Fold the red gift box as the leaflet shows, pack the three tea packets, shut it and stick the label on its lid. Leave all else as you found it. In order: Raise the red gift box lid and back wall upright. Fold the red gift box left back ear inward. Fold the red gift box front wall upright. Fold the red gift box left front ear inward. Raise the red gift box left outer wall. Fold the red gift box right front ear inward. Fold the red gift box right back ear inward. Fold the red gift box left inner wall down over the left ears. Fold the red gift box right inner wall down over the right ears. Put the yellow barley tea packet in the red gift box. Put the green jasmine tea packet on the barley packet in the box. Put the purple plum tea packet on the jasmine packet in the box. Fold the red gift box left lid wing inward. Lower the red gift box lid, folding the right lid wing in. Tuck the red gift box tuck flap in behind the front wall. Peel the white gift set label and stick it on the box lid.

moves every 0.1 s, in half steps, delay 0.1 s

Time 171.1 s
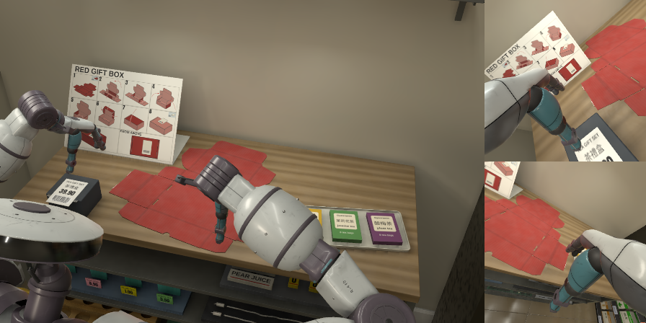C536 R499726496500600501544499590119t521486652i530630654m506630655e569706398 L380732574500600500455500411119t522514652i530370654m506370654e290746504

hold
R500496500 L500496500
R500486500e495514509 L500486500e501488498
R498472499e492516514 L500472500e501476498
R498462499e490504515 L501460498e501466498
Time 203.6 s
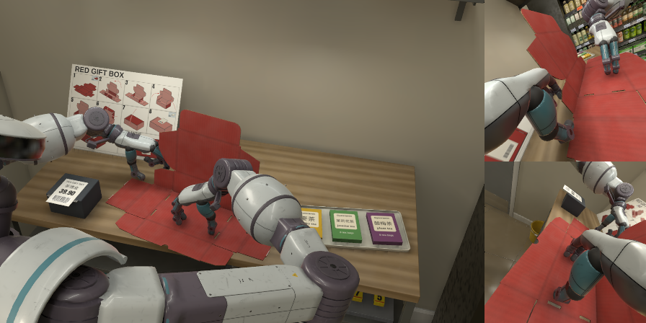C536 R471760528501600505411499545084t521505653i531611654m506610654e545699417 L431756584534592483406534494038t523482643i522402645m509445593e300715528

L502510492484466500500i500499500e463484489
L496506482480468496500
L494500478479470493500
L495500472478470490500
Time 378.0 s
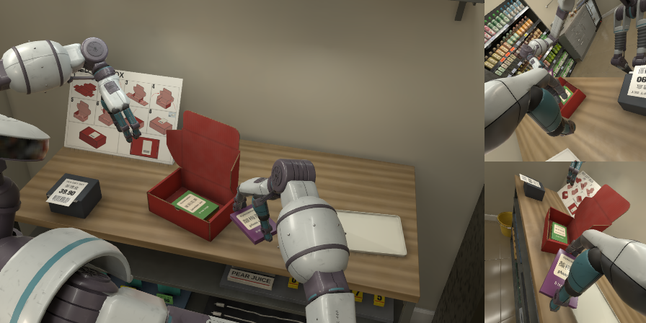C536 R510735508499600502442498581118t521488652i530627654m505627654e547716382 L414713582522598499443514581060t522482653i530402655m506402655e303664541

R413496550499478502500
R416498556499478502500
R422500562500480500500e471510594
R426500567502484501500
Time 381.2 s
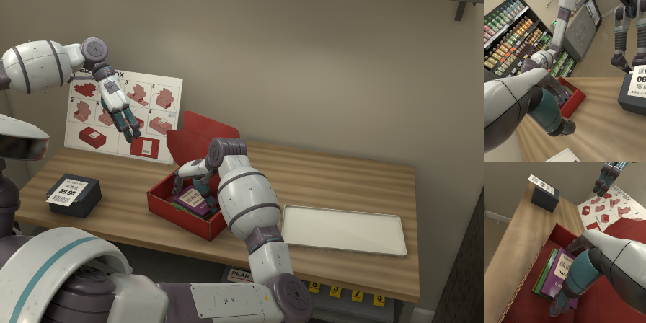C536 R469752547501600505421498561119t520479648i530633652m506636652e526730430 L414713582522598499443514581060t522482653i530402655m506402655e303663541

Rt500502501i500506496
Rt503502501
Rt499501500i500504497
Rt500499500i500504497
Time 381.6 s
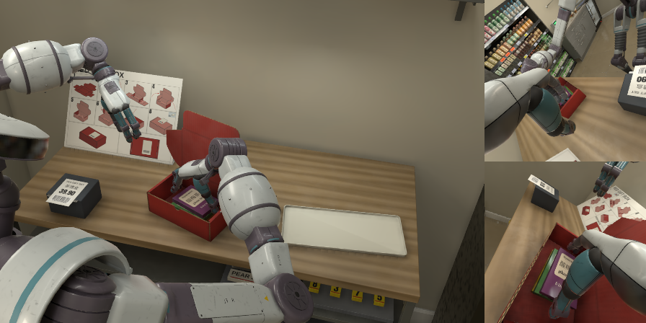C536 R469752547501600505421498561119t521478647i530638650m506639649e526730430 L414713582522598499443514581060t522482653i530402655m506402655e303663541

Rt500499500
Rt501500500 L504500500
L525498500502508496500
L551496503504518493500
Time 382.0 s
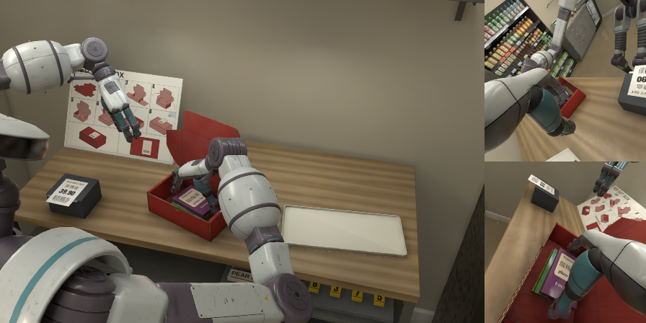C536 R469752547501600505421498561119t521477647i530638650m506639649e526729430 L414713582522598499443514581060t522482653i530402655m506402655e303663541

L573496504504524493500
R503504499501500498500 L580498503504526493500e588498523
R499510497506500494500 L565498502506522494500
R495518493512500491500 L542496503505516496500
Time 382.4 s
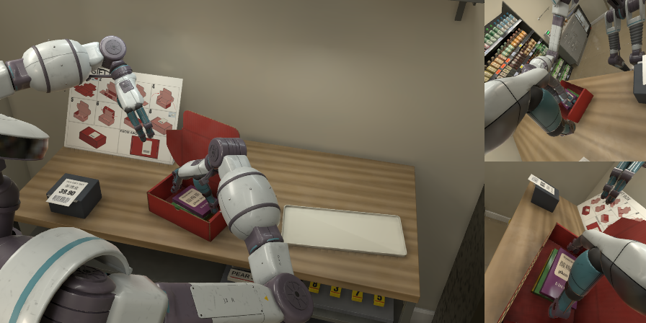C536 R469752547502600505421498561119t521478647i530638650m506639649e526729430 L428712583527596497457515589060t522482653i530402655m506402655e318664545

R491526488514500487500 L518496501
R491532488515500485500e508512470
R493534492510500490500i501505497
R499528497i501505497
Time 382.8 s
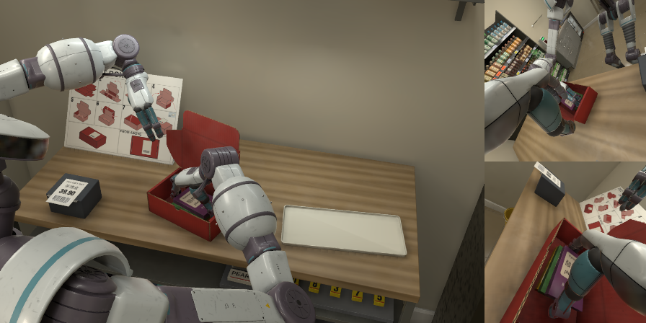C536 R468757546511598515421500561119t521478647i529638650m506639649e527732425 L433711583529596497464514592060t522482653i530402655m506402655e324664546

R500524500i501505496
R500522500i501504496
Rt502501501i501503496
Rt502502501i501502496 L501502503
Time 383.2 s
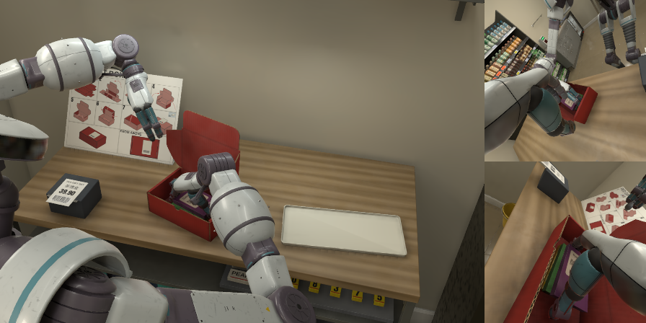C536 R468760545513598516421500561119t520476646i530643648m506639649e527733423 L434711583529596497464514592060t522482653i530402655m506402655e324664546

Ri500498498
Ri500495502
Rt501503501i499495504
Rt501504501
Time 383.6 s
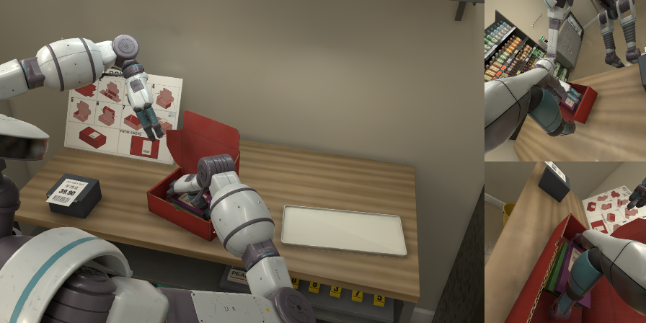C536 R468761545513598516421500561119t522476646i530641645m506639649e526733423 L434711583529596497464514592060t522482653i530402655m506402655e324664546

R500506500t500503501i500503498 L509504512500506500500
R500512500t500505502i500500499m500498500 L527512529500514500500
R503516499 L545518534500518500500
R505520498m500498501 L556518527499518502500e599504507
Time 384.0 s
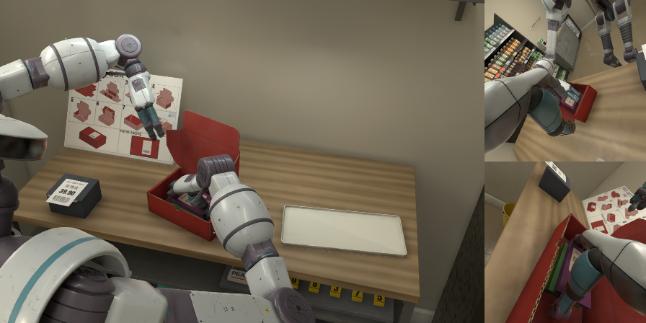C536 R468761545513598517421500561119t521477646i530642646m506639649e526734423 L436712585529596496469514594060t522482653i530402655m506402655e330665547

R505522498 L559516510499514502500e586498502
R505526498 L557512488502510501500
L548508476503500499500
L534508468502484501500
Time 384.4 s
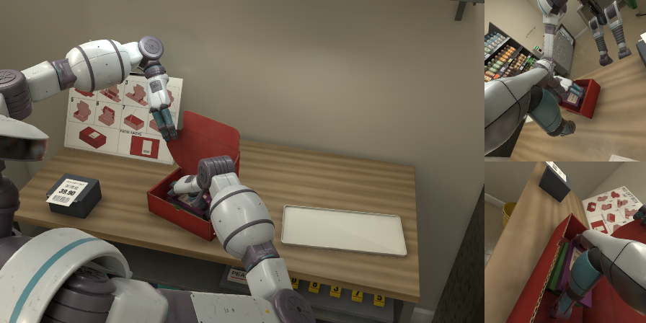C536 R468762545513598517421500561119t520478647i530642646m505640649e527734422 L447715587528596492479515597060t522482653i530402655m506402655e348666548

L521508470500472500500
L511506472501468498500e438496500
L504504480499468502500e444490499
L501500487493470508500
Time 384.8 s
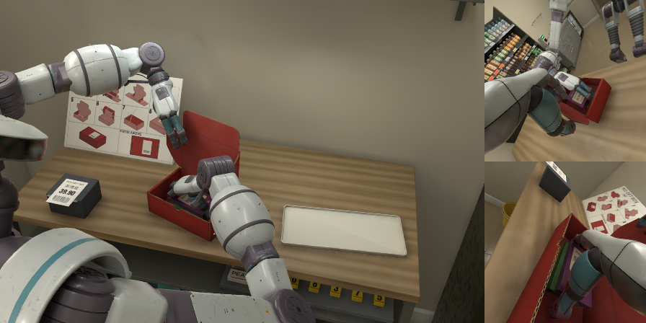C536 R468762545513598517421500561119t520478647i530642646m505640649e526734422 L452716580528596498463513592060t522482653i530402655m506402655e340666548

L499504490492470510500
L502500492494470506500
L501502489496468503500
L502502488498466499500e453486494
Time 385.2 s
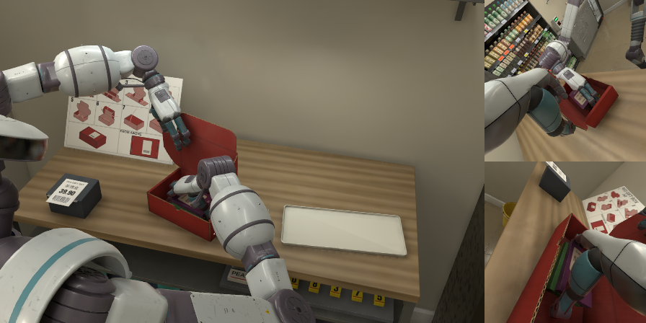C536 R468762545513598517421500561119t520478647i530642645m505640649e527734422 L452716577522597500442513581061t521483653i530402655m506402654e333665547

L504502489495468497500
L506500489490472492500t502498500
L505498491483474489500t502497500
L506496494481476485500t503496500m499498500
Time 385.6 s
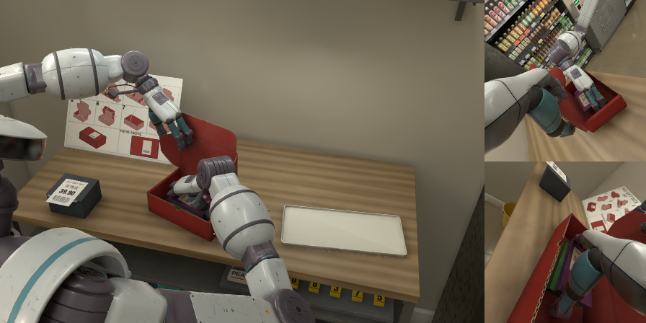C536 R468762545513598517421500561119t520478647i530642645m505640649e526734422 L452716574523597501426517565062t520485653i530402655m506403654e323663546

L506496494479480484500t503495500
L506496494478480481500
L508498490477482480500t503494500m500499500e464530491
L510498490477484480500e471536491
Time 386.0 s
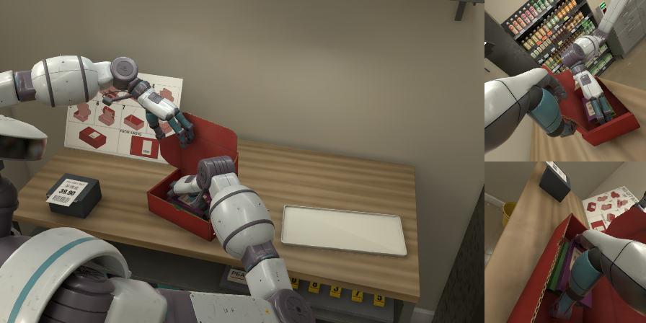C536 R468762545513598517421500561119t520478647i530642645m505640649e526734422 L453714572535593491419534548063t521485653i530402655m505401654e316669544

L515498485481482480500t502494500e472554489
L520498484488480480500e465552485
L525502480497482480500m500501500e468538487
L532500479508484482500e475520491
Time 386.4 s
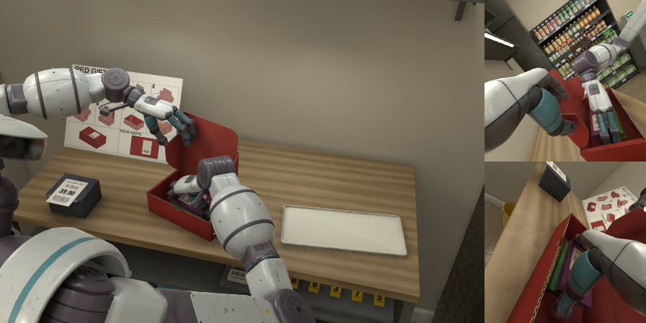C536 R468762545513598517421500561119t520478647i530642646m505640649e527734422 L455713569547587485420549533061t522483653i530402655m506401654e309678542

L510502494509490489500
R504526500 L462504523498496499500
L430500548486498508500
L421492559478496511500e472504489
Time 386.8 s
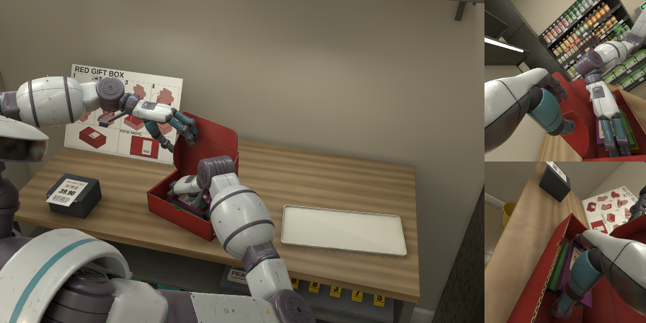C536 R468762545513598517421500561119t520479647i530642645m505640649e527734422 L458712567556582492422556528059t522481653i530402655m506402654e303681540

L438486559474492511500t499502500
L459488557472484510500t499503500
L484492553473478508500t499503500
L503500552471476507500t499502500e513506505
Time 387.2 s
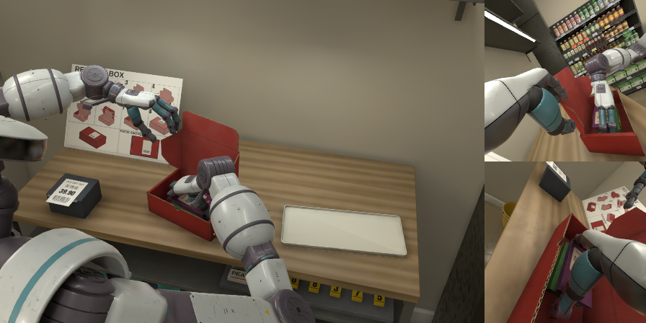C536 R468762545513598517421500561119t520478647i530642645m505640649e527734422 L442710578552584482417554515058t523479653i530402655m506402654e298681538

L520506550470476504500e525512509
L530512549471476502500e527510508
L528510536478480502500
L515506518
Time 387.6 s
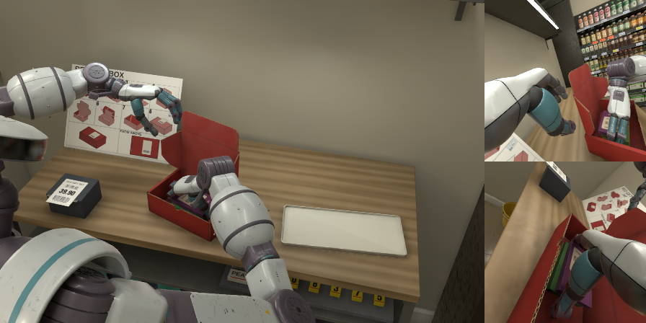C536 R468762545513598517421500561119t520478647i530642645m505640649e527734422 L444709589553580471415551485060t522482653i530402655m506402654e302682540

L506506506
hold
hold
hold
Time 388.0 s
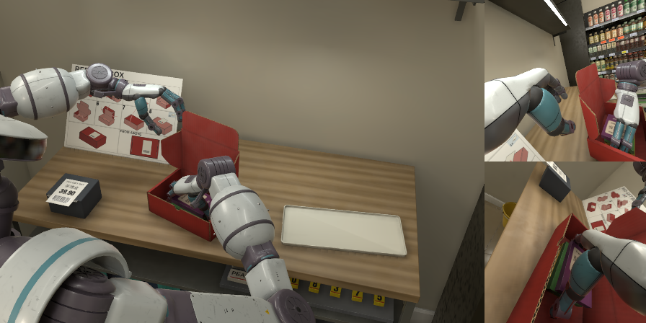C536 R468762545513598517421500561119t520478647i530642645m505640649e526734422 L446709591554578470416550479060t522482653i530402655m506402654e304682540

hold
L504506505
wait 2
L503504504
hold
R504522500
R504504502
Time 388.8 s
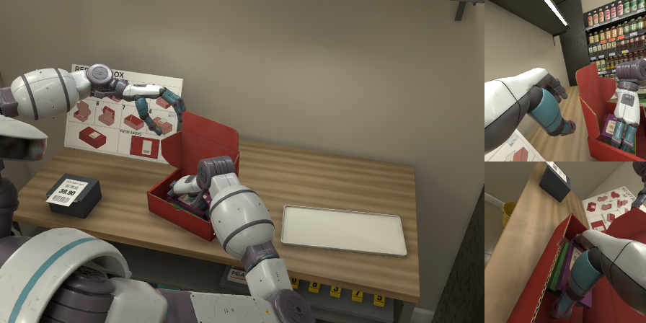C536 R468762545513598517421500561119t520478647i530642645m505640649e526734422 L446710591554579470416550479060t522482653i530402655m506402654e304683540

R501480503
R499452502498500504500t501503501
R498430499496500507500i500498501
R498420492493498508500t500502501m500499500
